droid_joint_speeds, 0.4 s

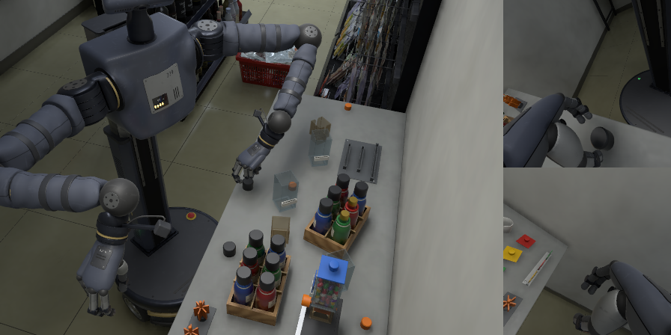R joints 105 72 -98 105 59 -101 97, 510 -475 1091, 0 0 -100, 35 -94 0, 38, tips 15 20 125, 23 74 125, 6 74 125, -10 40 66, -22 39 60. L joints 86 56 -121 123 103 -37 -58, 322 142 861, 0 1 -100, 30 96 1, 52, tips 15 -13 125, 24 -80 125, 6 -81 125, -10 -40 66, -21 -39 60. Torso joints 729. Base. Camera 1015 -645 1927, -47 54 -70, 75 67 2

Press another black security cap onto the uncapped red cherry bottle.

[0.00, 0.00, 0.00, 0.00, 0.00, 0.00, 0.00, 0.61, 0.000, 0.000, 0.000, 0.000, 0.000, 0.000, 0.000, 0.000, 0.000, 0.000, 0.000, 0.000, 0.000, 0.000, 0.000, -0.09, -0.03, -0.01, -0.07, -0.02, 0.05, -0.05, 0.47, 0.000, 0.000, 0.000, 0.000, 0.000, 0.000, 0.000, 0.000, 0.000, 0.000, 0.000, 0.000, 0.000, 0.000, 0.000, 0.000, 0.000, 0.000, 0.000]
